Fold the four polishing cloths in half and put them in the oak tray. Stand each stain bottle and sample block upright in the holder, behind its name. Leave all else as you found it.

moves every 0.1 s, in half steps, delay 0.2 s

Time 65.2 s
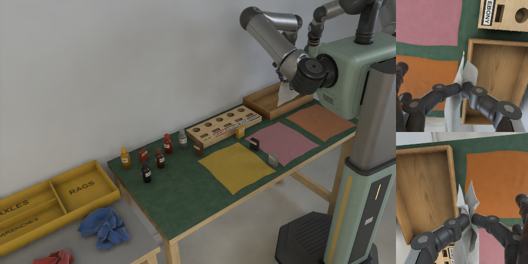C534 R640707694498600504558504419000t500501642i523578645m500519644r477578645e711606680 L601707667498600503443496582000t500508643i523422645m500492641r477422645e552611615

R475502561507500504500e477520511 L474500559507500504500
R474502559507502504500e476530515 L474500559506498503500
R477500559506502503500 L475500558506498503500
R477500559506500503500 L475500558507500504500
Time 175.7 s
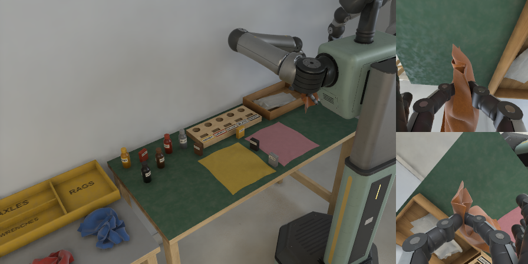C534 R662703672503600502492502400000t500493643i523578645m500505648r477577645e728602674 L629721653531593521442500582000t500512646i523411640m500495647r477422645e540632614

R496508501500480500500 L493490496494500508500
R497508500500480500500 L496490496494500508500
R497508500499480501500 L494488494493500510500
R496508501499480501500 L494488494493500510500
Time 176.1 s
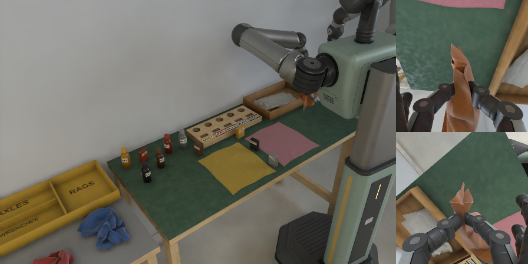C534 R662705673502600502508501400000t500493643i523578645m500505648r477577645e727603675 L627720653524596517442500582000t500512646i523411640m500495647r477422645e543628616

R496508501500480500500 L494490494493500510500
R496508501500478500500 L493490496496500510500
R496508501500478500500e498516510 L493488496496500510500
R496508501500480503500e503526511 L494490494493500510500
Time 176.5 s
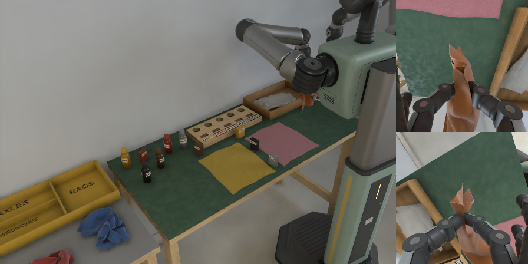C534 R661707674502600501523501403000t500493643i523578645m500505648r477577645e727604676 L626718652517598512442500582000t500512646i523411640m500495647r477422645e548624618

R496508501500480503500e501520510 L496490496493500510500
R499508501500480500500 L493490496493500510500
R496506501500480500500 L494490494493500510500
R494506500500480500500 L492490494494498508500
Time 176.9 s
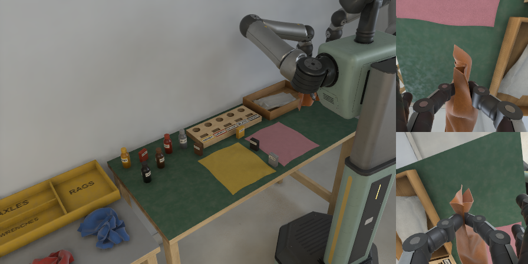C534 R660709675501600501538500408000t500493643i523578645m500505648r477577645e727608678 L625715651510599507442500582000t500512646i523411640m500495647r477422645e552620620

R496506499500482500500 L494490494494500508500
R497506500500484500500 L496492496494500508500
R497504500500486500500 L496492496496500507500
R497504500500490500500 Le511488500
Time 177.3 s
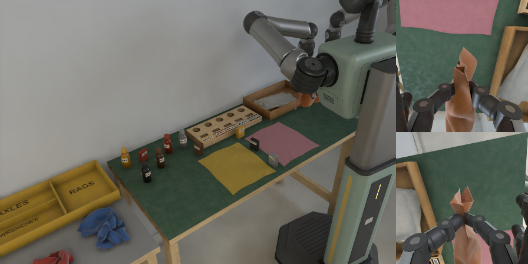C534 R659711675501600500551500414000t500493643i523578645m500505648r477577645e726609679 L623714651503600502442500582000t500512646i523411640m500495647r477422645e556617621

R499502499500494500500 L497496497499500501500
R497500497500496500500 L497496497499500501500
L499498496
hold
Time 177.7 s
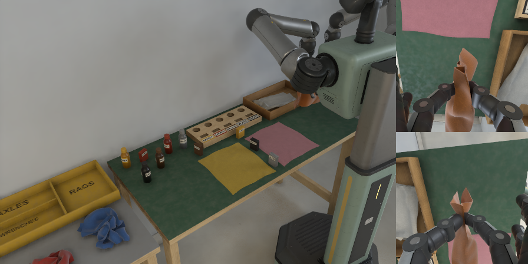C534 R659712676501600500557500418000t500493643i523578645m500505648r477577645e726610679 L623713651501600500442500581000t500512646i523411640m500495647r477422645e559615622

hold
R500498497 L500498497
hold
hold
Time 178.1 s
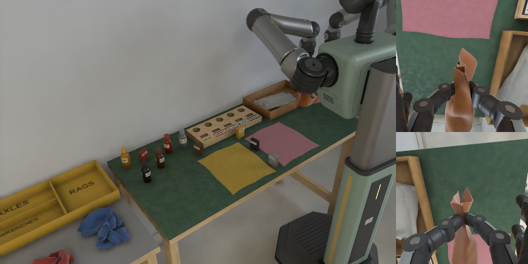C534 R659712676500600500557500418000t500493643i523578645m500505648r477577645e726610679 L623713650500600500442500582000t500512646i523411640m500495647r477422645e559615622

hold
hold
R499498496 L497498497
hold
R497498497
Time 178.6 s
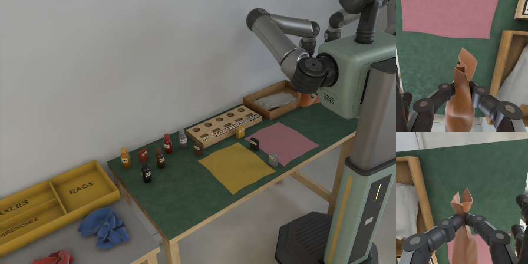C534 R659712676500600500557500418000t500493643i523578645m500505648r477577645e726610679 L623713650500600500442500582000t500512646i523411640m500495647r477422645e559615622

L499498496
hold
hold
hold
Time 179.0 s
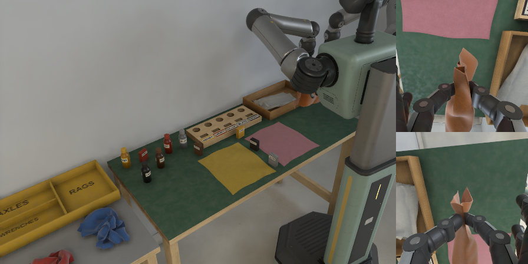C534 R659712676500600500557500418000t500493643i523578645m500505648r477577645e725610679 L622713650500600500442500582000t500512646i523411640m500495647r477422645e559615622

hold
hold
hold
hold
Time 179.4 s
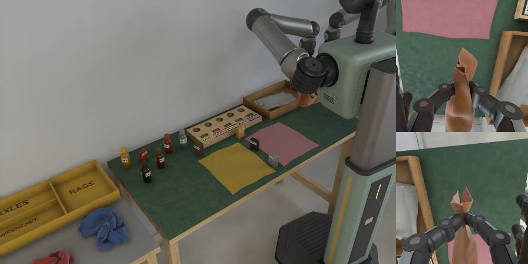C534 R659712676500600500557500418000t500493643i523578645m500505648r477577645e725610679 L622713650500600500442500582000t500512646i523411640m500495647r477422645e559615622

R497498500 L496500501
R491498506 L491500506
R486498511501498501500 L486498511501500501500
R480498517 L480498517
R477498522501500501500 L476498521501500501500
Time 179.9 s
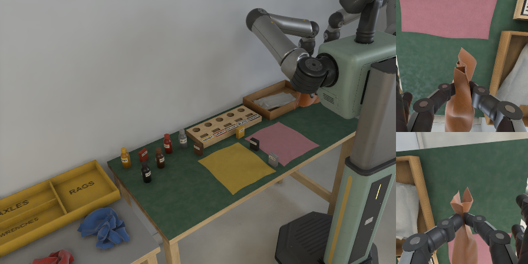C534 R658712677500600500557500418000t500493643i523578645m500505648r477577645e725610680 L622713651500600500442500582000t500512646i523411640m500495647r477422645e559615622

R473498529503500503500 L470498527503500503500
R467498535504500501500 L466498534
R464498538504500501500e463496505 L464498538504500501500
R463498539504500501500e463496505 L460498539504500501500
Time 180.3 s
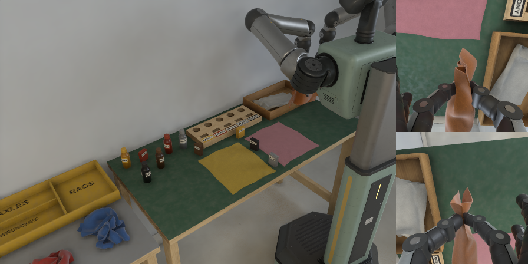C534 R653712682499600501558501418000t500493643i523578645m500505648r477577645e721610681 L617713657499600501442498582000t500512646i523411640m500495647r477422645e558615621

R461496541503500503500e465500507 L460496539503500503500
R461498541503500503500 L460496539503500503500
R464498541506500503500 L463498539506500503500
R463498542 L461498541
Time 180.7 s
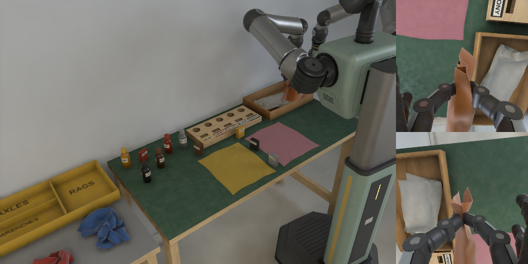C534 R645712692498600503558504418000t500493643i523578645m500505648r477577645e714610682 L608712666498600503442496582000t500512646i523411640m500495647r477422645e556614620

R461496541504498501500 L460498539503500503500
R461498541503498503500 L460498539503500503500
R461498541504500504500 L461498538506500503500
R463498539506500503500 L461498538
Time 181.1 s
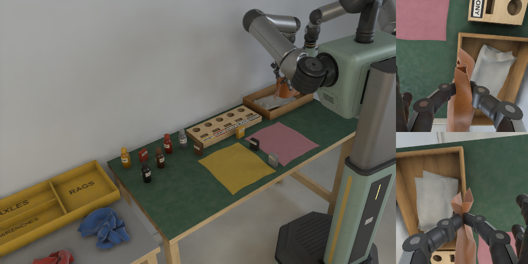C534 R637712701496600505558506419000t500493643i523578645m500505648r477577645e706611683 L600712675496600505442493581000t500512646i523411640m500495647r477422645e556615620

R463498539 L463496539504500501500
R463498542504500501500e453504498 L461498541503500503500
R463498542506500503500 L461500541503500503500e517500509
R466500542 L463500539506500503500e517504511
